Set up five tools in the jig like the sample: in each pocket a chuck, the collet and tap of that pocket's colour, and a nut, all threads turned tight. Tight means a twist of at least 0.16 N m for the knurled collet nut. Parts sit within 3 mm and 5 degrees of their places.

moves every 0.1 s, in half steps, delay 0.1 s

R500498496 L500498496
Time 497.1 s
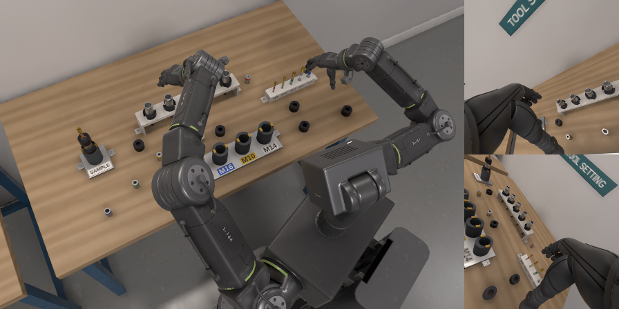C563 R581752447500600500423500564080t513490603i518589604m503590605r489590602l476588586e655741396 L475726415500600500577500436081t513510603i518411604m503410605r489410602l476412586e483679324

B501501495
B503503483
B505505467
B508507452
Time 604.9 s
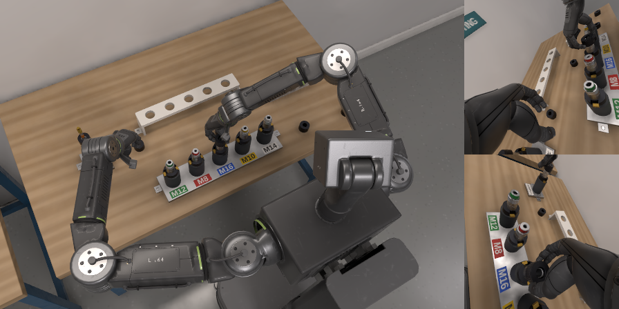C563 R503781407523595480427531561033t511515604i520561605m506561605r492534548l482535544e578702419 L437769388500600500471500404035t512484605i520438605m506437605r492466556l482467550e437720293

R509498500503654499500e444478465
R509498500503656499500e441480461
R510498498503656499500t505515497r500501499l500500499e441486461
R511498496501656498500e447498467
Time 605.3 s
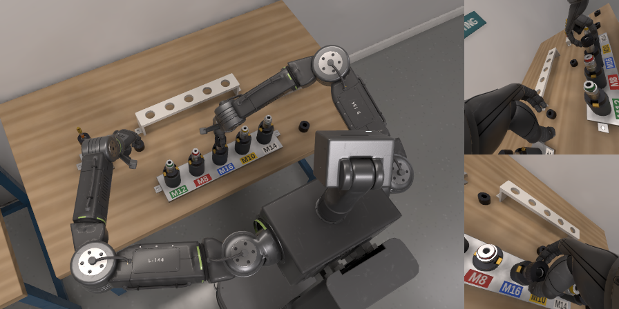C563 R503781407500595470499530595033t512515604i520561605m506561605r491534548l482535543e569699413 L437769388500600500471500404035t512484605i520438605m506437605r492466556l482467550e437720293

R509498496501654498500e456512476
R510498494501646498500e462514478
R507498495501606498500e472510484
R505498496501560498500
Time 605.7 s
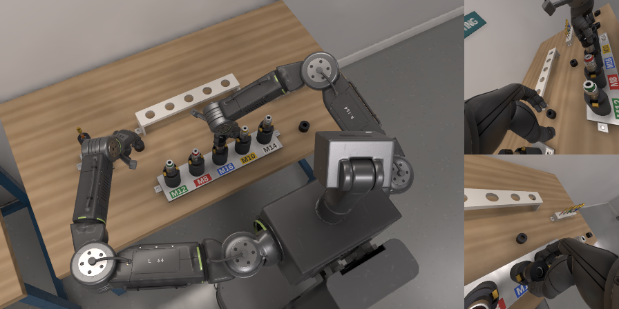C563 R504781407478596480570530565033t513515604i520561605m506561605r491535547l482535543e563700410 L437769388500600500471500404035t512484605i520438605m506437605r492466556l482467550e437720293

hold
hold
hold
hold
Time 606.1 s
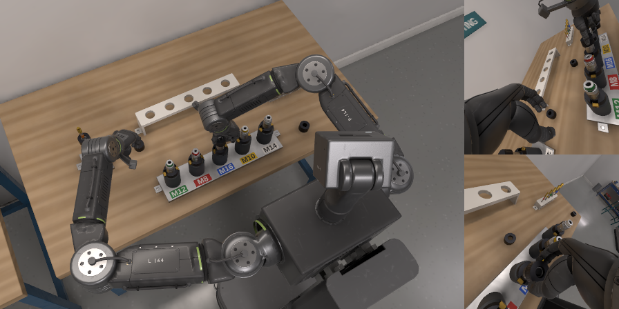C563 R504781406476596485581529552033t513515604i520561605m506560605r491535547l482535543e562700409 L437769388500600500471500404035t512484605i520438605m506437605r492466556l482467550e437720293

R502498501499492502500t501508499i499496499m500496499
R502498501499478502500t499500500i500499500m500499500
R499498502499438502500t500499500i500501500m500501500e515506514
R496498503500396500500t500498500i500501500m500502500e520490510
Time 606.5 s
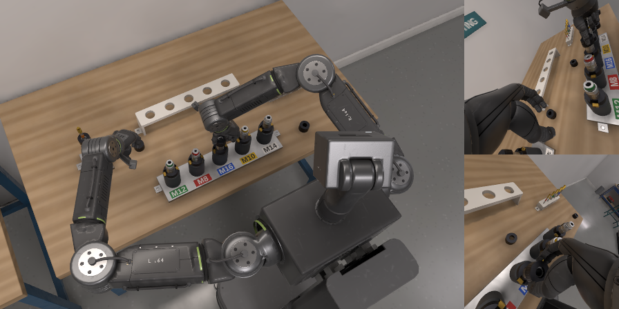C563 R504781407478596481574529561035t513514604i520562606m505561605r491535547l482535542e563700410 L437769388500600500471500404035t512484605i520438605m506437605r492466556l482467550e437720293

R495498504500366500500t500498500i500502500m500502500e525478508
R495498502500350500500t500497500i500503500m500503500
R496498500500346500500i500503500m500503500
R496498498500344500500t500499500e555522541
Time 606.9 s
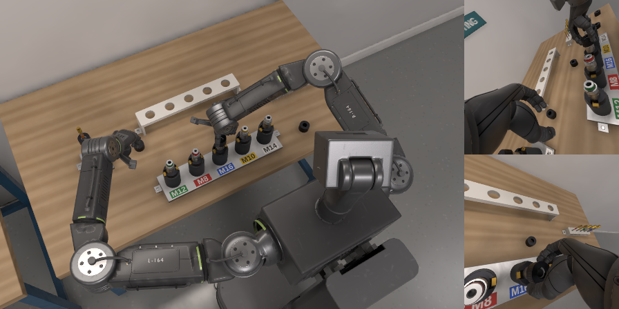C563 R503781407498595470509530595041t513511604i520565606m505565605r491535547l482535542e568697412 L437769388500600500471500404035t512484605i520438605m506437605r492466556l482467550e437720293

R497498496500344500500i500502500m500502500r500499503l500500501
R497500496499344502500l500498504
R498500495499344502500t499501500r500499506l500499503
R499500493499344502500l501499505
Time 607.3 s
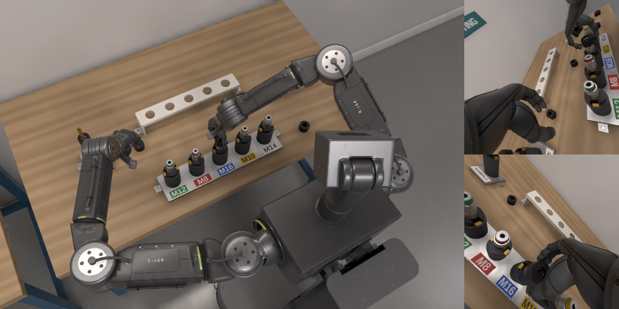C563 R502781406522595479432531567043t513511604i520567605m505567605r492534550l481533545e577702419 L437769388500600500471500404035t512484605i520438605m506437605r492466556l482467550e437720293

R499498493501344503500
R500498491499344502500r500500502l501499503
R502500492498344504500r500500502e512558515
R504500493499344502500l500500501
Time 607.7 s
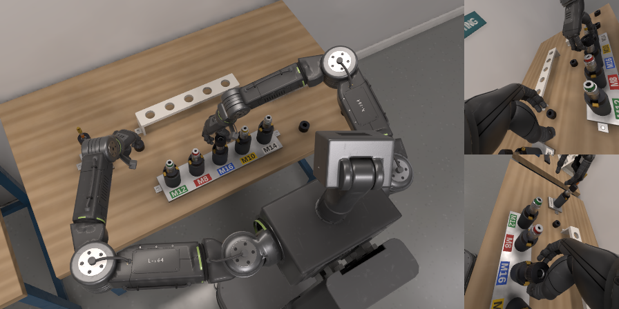C563 R502781406531595503405531491042t512512604i520567605m505567605r492534554l482533549e581711422 L437769388500600500471500404035t512484605i520438605m506437605r492466556l482467550e437720293

R505500494498344504500l500500501
R506498492497344501500r500500501e470550494
R508498493497342501500e460534486
R510498494497342501500e446500477
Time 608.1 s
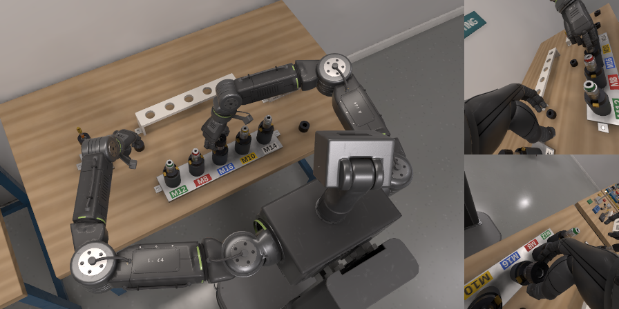C563 R503781406517595525446530421042t512512604i520567605m505567605r492534555l482533550e578719422 L437769388500600500471500404035t512484605i520438605m506437605r492466556l482467550e437720293

R510498494497342501500e438462467
R511498496499350502500e435440460
R507498499500392500500e454454468
R506496501500440500500
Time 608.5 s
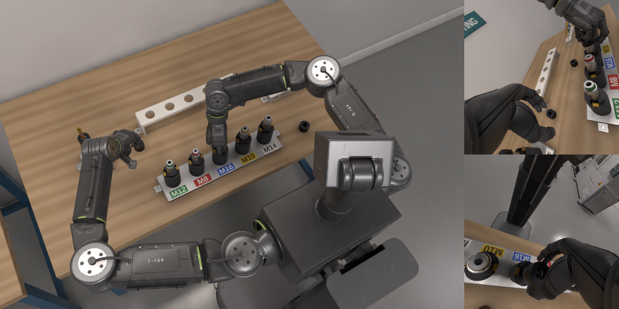C563 R503781405493596528521529407043t513511604i520567605m505567605r492534556l482533550e569712417 L437769388500600500471500404035t512484605i520438605m506437605r492466556l482467550e437720293

hold
hold
hold
hold
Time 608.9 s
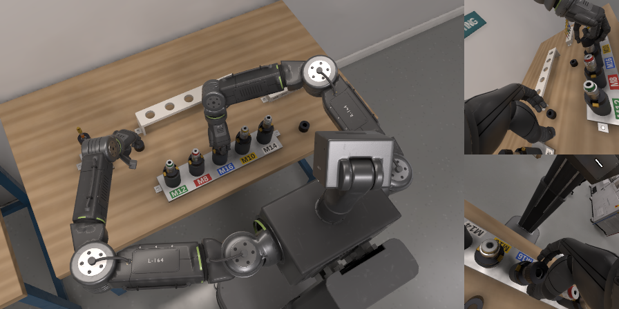C563 R503781406491596527530529409042t512512604i520567605m505567605r492534556l482533550e568711416 L437769388500600500471500404035t512484605i520438605m506437605r492466556l482467550e437720293

hold
Rt500505500i500495500m500495500
hold
R503500499500502500500t500501500i500494500m500494500
R503500499500506500500t500499500i500494500m500494500
R502500496500516500500i500499500m500494500
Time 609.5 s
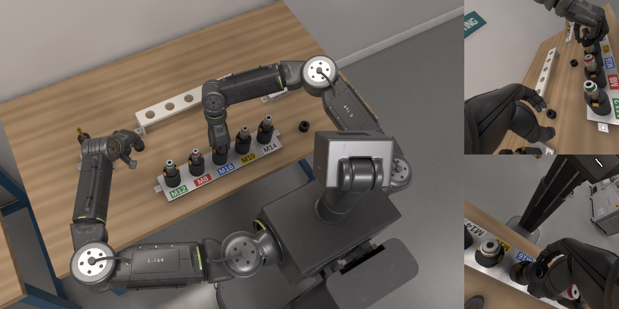C563 R503781406491596528530529409036t512513605i520562606m505562606r492534556l482533550e568711416 L437769388500600500471500404035t512484605i520438605m506437605r492466556l482467550e437720293

R501498498500532500500t501505499i499498499m500499499
R498498499500570500500t501513498i499496499m500497498r500500498l500500498e515488505
R497500501500608500500t502514498i499495499l501500498
R497498501502634501500t502511499m499496499r500500497
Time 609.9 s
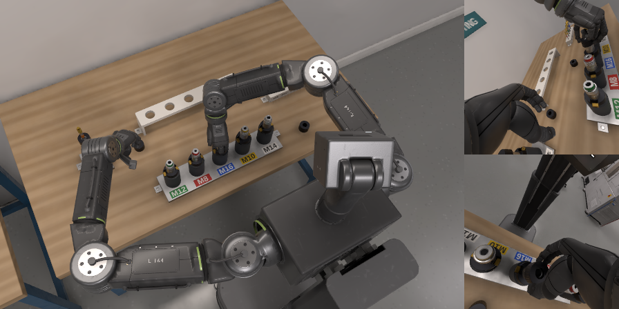C563 R503781406498596529507529405034t512514604i520561605m506560605r492534555l482533549e570710417 L437769388500600500471500404035t512484605i520438605m506437605r492466556l482467550e437720293

R496498503502648501500t502512499i499494499m499495499l501500498
R496498503501652503500t502513498i499493499m499494498r500500498e538474513
R498498504499654502500t502515497i499492498m500493498r500500498l500500498e537480512
R500500504498654504500r500500498l500500498e534490513
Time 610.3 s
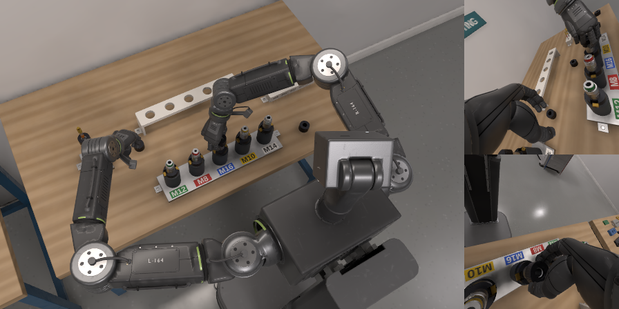C563 R503781406521595523436531430033t512515604i520561605m505561605r492534552l483533547e576705419 L437769388500600500471500404035t512484605i520438605m506437605r492466556l482467550e437720293

R500500504498654504500t503515497m500493498r500500498e525492508
R502498505501654503500r500500498l500500498e515498505
R502498505501654503500r500500498e500500500
R504498506502654501500e489496495
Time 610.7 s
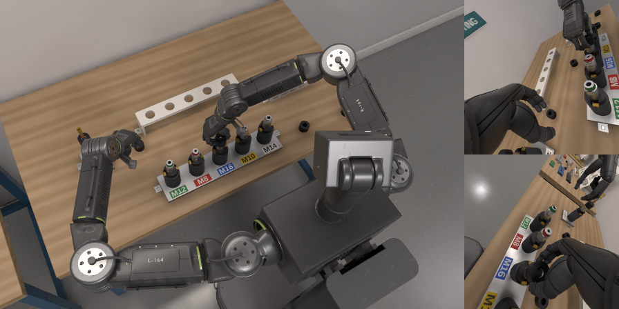C563 R503781406531595498405531504033t511515604i520561605m505561605r492533550l482533545e580704420 L437769388500600500471500404035t512484605i520438605m506437605r492466556l482467550e437720293

R506498505504654502500
R507498504504656502500
R508498502504656502500t504515497m500492498r500501499l500501499e453486474
R510498503503656499500e446478466
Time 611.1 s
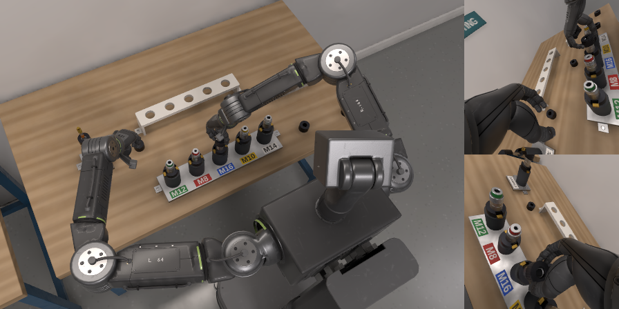C563 R503781407518595476441530575033t511515604i520561605m505561605r492533549l482533544e576701418 L437769388500600500471500404035t512484605i520438605m506437605r492466556l482467550e437720293

R511498501503654499500e443480462
R510498498501654498500e441486461
R511498496501654498500e447498467
R509498496501656498500r500501499l500501500e455516477
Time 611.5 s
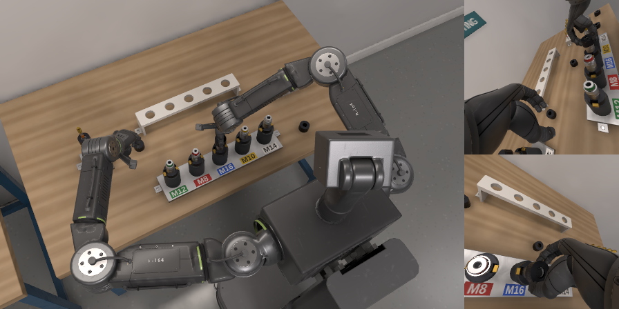C563 R503781407493595471519530593033t512515604i520561605m505561605r492534548l482534543e567698412 L437769388500600500471500404035t512484605i520438605m506437605r492466556l482467550e437720293

R508498493501648498500e460514477
R507498495501606498500
R505498496501560498500
hold
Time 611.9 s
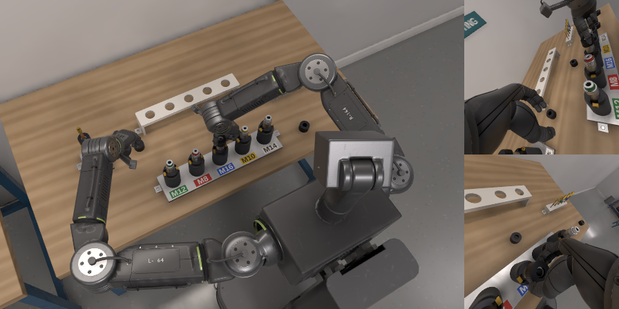C563 R504781407476596483577529556032t512515604i520561605m505561605r492535547l482535543e563700409 L437769388500600500471500404035t512484605i520438605m506437605r492466556l482467550e437720293

hold
hold
Rt503512498m500493498r499501500
Rt501506499i500496499m500497499r500501500 L503498504500496500500t500505500i500494500m499495500
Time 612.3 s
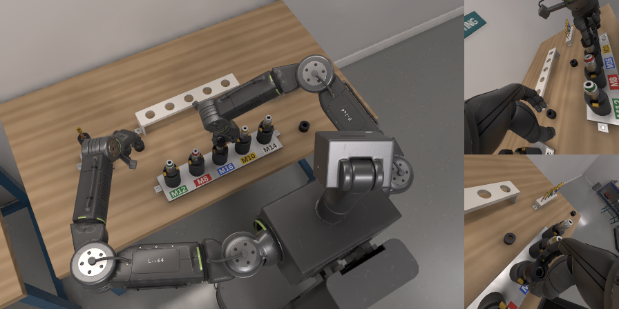C563 R504781406476596485581529551033t512515604i520561605m505561605r492535547l482535543e562700409 L437769388500600500471500404035t512484605i520438605m506437605r492466556l482467550e437720293

Rt500501500i500500501m500499500r500499500 L501496512500492500500t500510500i500490500m499490500
Rt500499500i500501500m500501500r500499500 L500494522500486500500
R503496499t500499500i500501500m500502500 L496494534500480500500m500495500
R503482499t500498500i500502500m500502500e500488496 L495494540502476501500
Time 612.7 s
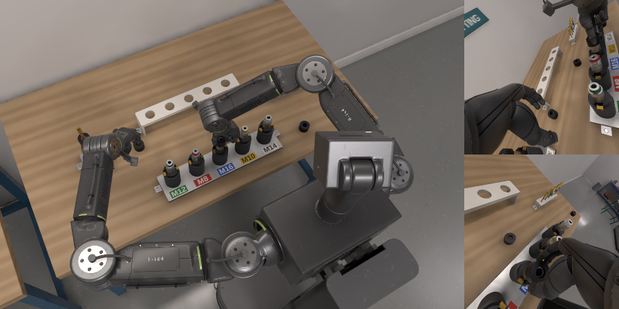C563 R504781406476596484581529551036t512514604i520563605m505563605r492535547l482535543e562700409 L437768391500600499477500403053t512494605i520428605m505428605r492466556l482467550e437719296

R503460499t500497500i500503500m500503500e502468487 L495496545502474501500
R515442505500486500500t501492500i500508500m500509500r500500502l500500501e517448488 L495500545502472501500
R539438515502460496500t501493500i500508500m500509500r500499503l500498504e538432492 L495504545500472500500
R564446528505436496500r500499506l500499503e559426499 L496508543500472500500
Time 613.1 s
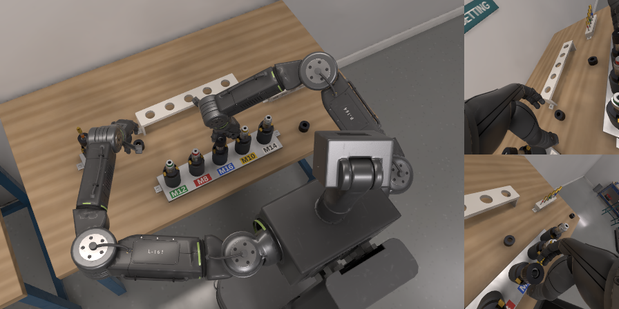C563 R505774407477596483577529557050t512507604i520570605m505570606r492534549l482534544e565693408 L435768399501600500493500400054t512494605i520428605m505428605r492466556l482467550e437718302

R582460537505420494500i500503500e579434509 L498512544502472501500
R594474541507416495500l500500501 L498514544501472503500
R597484543508414493500r500500502l500500501 L497518541501474503500
R598492541509414496500r500500502l500500501 L496522538501474503500
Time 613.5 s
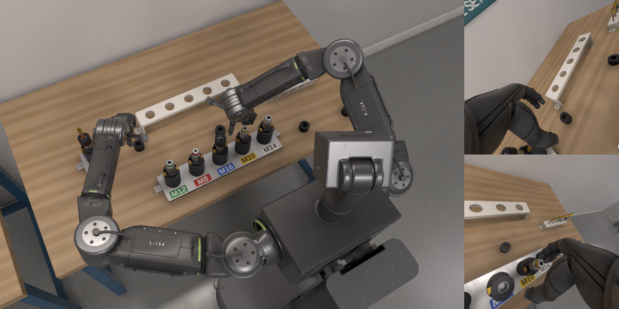C563 R519769414488597479544524586054t512505604i520572605m505573605r492534554l481533547e580683410 L434771406500600500508500400054t512494605i520428605m505428605r492466556l482467550e438717309

R596498540509414496500l501500501 L495526536502474501500
R597504538508414497500l501500501e630506535 L497530532502472501500
R597508538510414498500t500501500l500500501e646526536 L496532529500472500500
R597512538509414500500l500500501e663556538 L500536527500472500500
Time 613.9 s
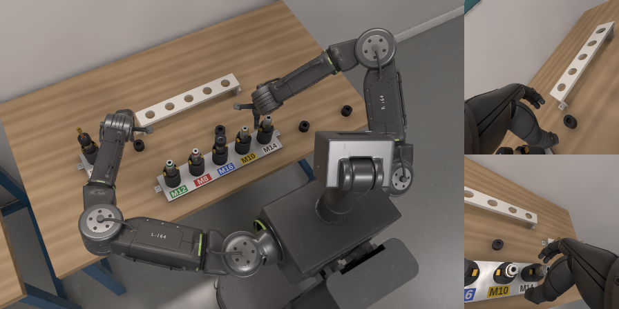C563 R535769421500598481498519598054t512505604i520572605m505573605r492534555l482533548e601682415 L433776412501600500523500403054t512494605i520428605m505428605r492466556l482467550e438718315

R597516538508414502500l500500501e679586532 L499538524500472500500
R597520538508414502500e690608518 L500538522501474503500
R597524538509414505500l500500501e689624495 L499540520501474503500
R597530538509414505500e678628472 L499542515502474501500
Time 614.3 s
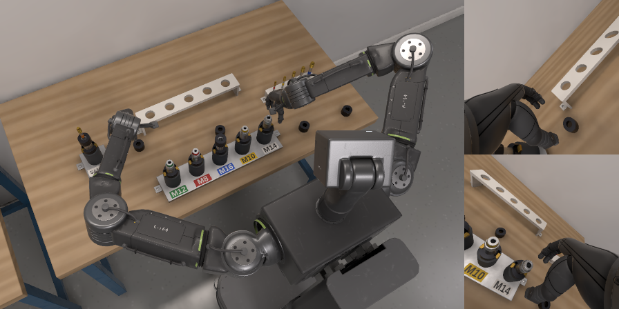C563 R550772428506599487452515586054t512506604i520572605m505573605r492534555l482533549e630698419 L433783416500600500538499407054t512494605i520428605m505428605r492466556l482467550e440720321

R597534538510414507500e662620450 L500542513502472501500e512512533
R595540537508414506500e634598440 L500544509500472500500
R593548538507414508500l501499501e606582437 L498544508500472500500
R587556535507414508500 L499546506500474500500
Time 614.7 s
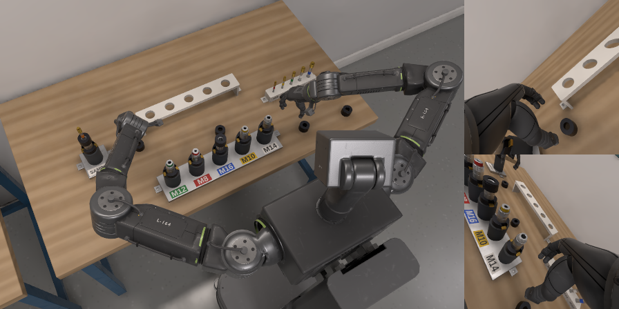C563 R566778434508600494416510554054t512506604i520572605m505573605r492534555l482533550e654715411 L432790418501600500552499414054t512494605i520428605m505428605r492466556l482467550e441722326

R579564534506414510500 L498548504502474501500
R569572528505414512500 L501546503501474503500
R555582524504414511500 L500546500499472502500
R540584518504422511500 L500542500500478500500
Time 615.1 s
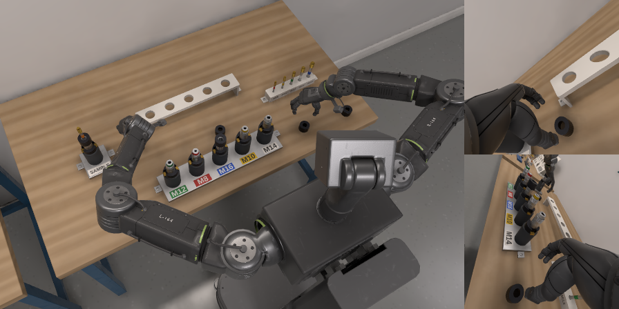C563 R577790439504600498400504509054t512506604i520572605m505573605r492534555l482532550e660722406 L432797419500600500564500423054t512494605i520428605m505428605r492466556l482467550e443726330

R524576510502434510500 L500536500500486500500
R512562504501454507500 L501528498
R504544500503472504500 L502518496
R503528499502488501500 L500510496
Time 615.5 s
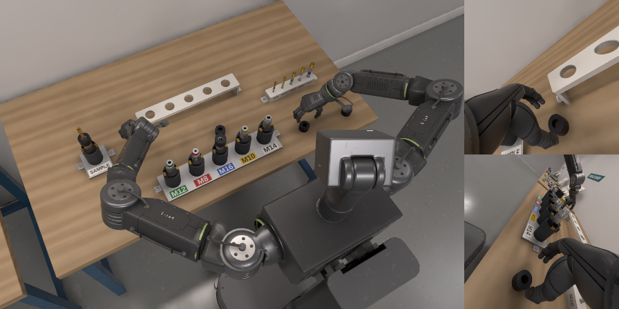C563 R580802441500600499402500479054t512506604i520572605m505573605r492534555l482532550e657725409 L432803419500600500569500427054t512494605i520428605m505428605r492466556l482467550e444729332

R501514498
hold
R499502497
L501500498
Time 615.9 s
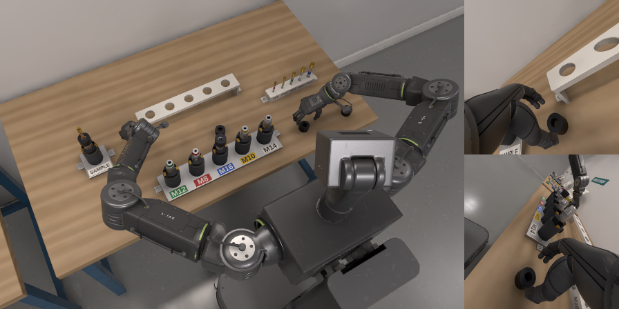C563 R580804441500600500403500477054t512506604i520572605m505573605r492534555l482532550e656726410 L432804419500600500568500427054t512494605i520428605m505428605r492466556l482467550e444729332

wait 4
R499498497 L499500497
R497498496 L497500496
hold
hold
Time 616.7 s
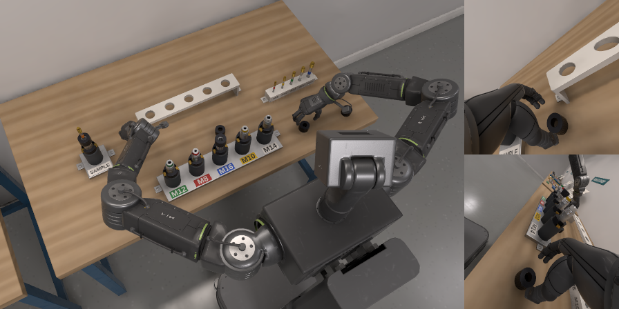C563 R580804441500600500403500477054t512506604i520572605m505573605r492534555l482532550e656726410 L432804419500600500568500427054t512494605i520428605m505428605r492466556l482467550e444729332

hold
hold
R501510498t500505500i500495500m500495500 L499510497t500497500i500506501m500505500
R501522498 L499522497
R499536497t500505500m500495500 L499536497t500497500i500505500m500505500
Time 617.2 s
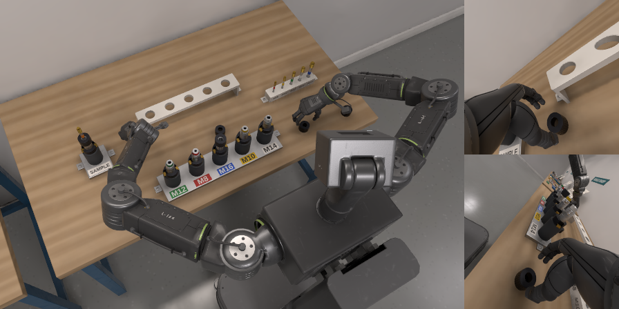C563 R580805441500600500403500477047t513509604i520569605m505569605r492534555l482532550e655727410 L432805419500600500568500427049t512493605i520432606m505431605r492466556l482467550e444730332

R499542497t500505500i500495500m500495500 L499542497t500497500i500505500m500505500
R499540497t500504500i500495500m500495500 L501540498t500497500i500506500m500505500e509518513
R502534496t500504500i500495500m500495500e485508512 L501534498t500496500m500505500e509516513
R502524496t500504500i500495500m500495500 L501522498t500496500i500506500m500505500e507510513
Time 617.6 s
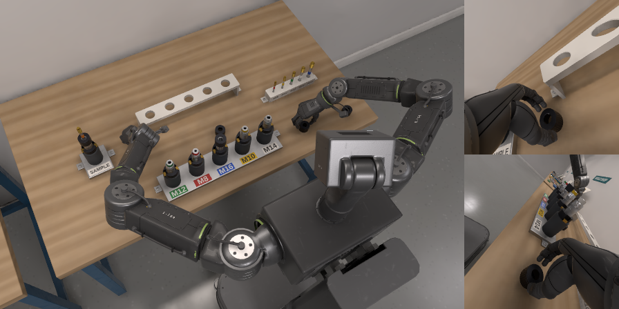C563 R580812441500600499403500477037t513513604i520563605m505564605r492534555l482532550e653729412 L432812419500600500568500427039t512489605i520438606m505437605r492466556l482467550e445733333

Rt500499500i500494500m500495500 L501514498t500496500i500507500m500505500
R499506497i500494500m500494500 Lt500495500i500507500m500505500
Rt500501500i500499500m500499500 Lt500495500i500501500m500505500
Rt500508499i500498499m500498499l500500499 Lt500497500i499504499m500501500
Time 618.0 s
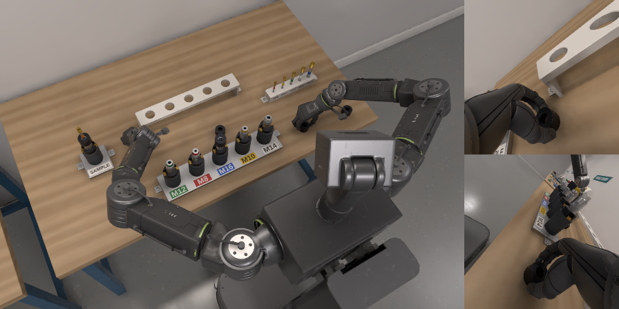C563 R580813441500600500403500477033t512512605i520558606m505559606r492534555l482532550e652729412 L432813419500600500568500427032t512487605i520442606m505442606r492466556l482467550e445734334

Rt501515498i499496499m500497498r500500498l500500498 Lt501491498i499507498m500503498r500500499
Rt501517497i499493498m500494498 Lt501485497i499510497m500506497r500500497l501500498
Rr500500497l501500498 Lt501484496i499511497m500507497
R499484497500498500500t501516497i499492498m500492498l501500498 L500488496t501484497
